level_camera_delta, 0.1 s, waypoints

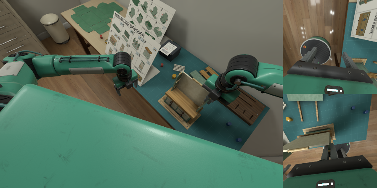R 292 513 239, 0 100 0, 66 0 -75, 5. L -76 610 349, 0 100 0, 85 0 53, 90. Base. Camera 752, 0 89 47, 100 0 0

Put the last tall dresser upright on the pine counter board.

R500506500501500500495 L501500500500501500500 B500500500
